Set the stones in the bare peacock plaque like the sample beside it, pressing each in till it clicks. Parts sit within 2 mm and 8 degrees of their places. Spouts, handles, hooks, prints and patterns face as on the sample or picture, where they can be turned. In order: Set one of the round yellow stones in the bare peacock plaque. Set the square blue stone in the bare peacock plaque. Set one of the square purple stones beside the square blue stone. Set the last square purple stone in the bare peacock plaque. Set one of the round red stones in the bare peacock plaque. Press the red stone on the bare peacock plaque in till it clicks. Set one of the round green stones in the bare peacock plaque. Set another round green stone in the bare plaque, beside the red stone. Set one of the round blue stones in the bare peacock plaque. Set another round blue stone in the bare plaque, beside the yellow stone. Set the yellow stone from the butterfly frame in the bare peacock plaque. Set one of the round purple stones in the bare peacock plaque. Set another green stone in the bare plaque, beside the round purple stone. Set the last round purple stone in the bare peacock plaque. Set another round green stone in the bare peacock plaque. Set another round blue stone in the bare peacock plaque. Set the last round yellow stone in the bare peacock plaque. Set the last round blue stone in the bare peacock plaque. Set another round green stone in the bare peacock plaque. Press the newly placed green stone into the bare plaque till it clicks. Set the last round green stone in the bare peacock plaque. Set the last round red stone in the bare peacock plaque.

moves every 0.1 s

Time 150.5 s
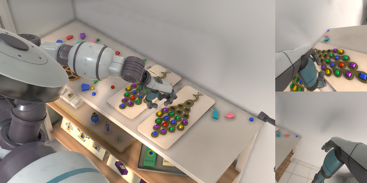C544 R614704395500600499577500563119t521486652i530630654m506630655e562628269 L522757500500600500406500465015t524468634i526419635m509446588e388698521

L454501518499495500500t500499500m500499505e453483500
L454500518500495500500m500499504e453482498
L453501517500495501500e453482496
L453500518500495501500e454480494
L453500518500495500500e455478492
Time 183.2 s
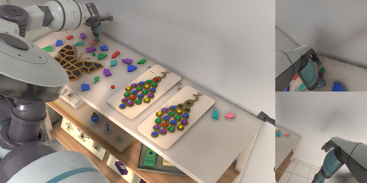C544 R614705395500600499577500563119t521486652i530630654m506630655e563628269 L444764638500600500516500401015t524467633i526418635m509445592e380670526

hold
L500501500
hold
hold
L501503501t500497500i500503500
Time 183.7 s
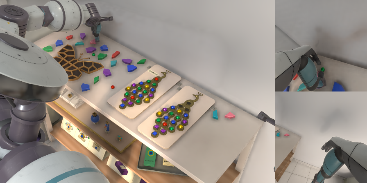C544 R614704395500600499577500563119t521486652i530630654m506630655e562628269 L444764638500600500515500401015t524467633i526418635m509445592e379670526

L501506502500499501500t501495500i501505500
L501508503
L501508502i500505500
L500506501i500505500
L499504500t500499500i501505500
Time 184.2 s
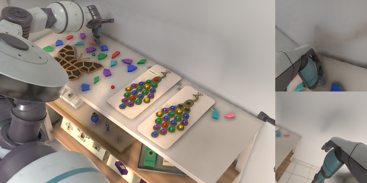C544 R614705395500600499577501563119t521486652i530630654m506630655e562628269 L444768639500600500516500401006t524462633i526425635m509445592e383673526

L499502500t500498500i501505500
L500502500t500496500i501505500
Lt500500499i499500500
Lt500498499i500501499
Lt500497498i500503498m500500497
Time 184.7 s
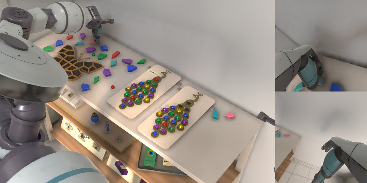C544 R614704395500600499577500563119t521486652i530630654m506630655e562628269 L444768639500600500516500401004t524461633i527428635m509445592e383673526

Lm500501496
L500500500t500496499
L500497500m500500496
L500493500i501504498
L500486499
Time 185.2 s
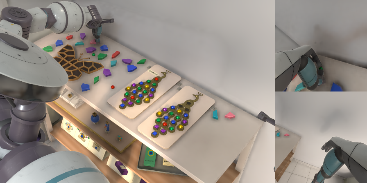C544 R614705395500600499577500563119t521486652i530630654m506630655e562628269 L444767639499600500516500401003t524460633i527428636m509446587e382672526

L502480497m500500498
L507478491
L514481483500499500500e491487500
L521488473500498500500e491488499
L527494465e494492500
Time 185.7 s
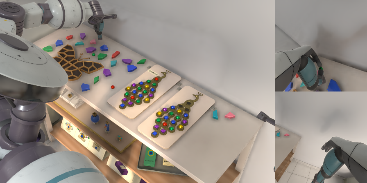C544 R614704395500600499577501563119t521486652i530630654m506630655e562628269 L449757632500600501518501402003t524460633i527428636m509446585e377667526

L531498460499499500500e498495500
L532500459499498500500e501498500
L533500458499498500500e505498501
L533501457499498500500e509499502
L533500458499498500500e511499502
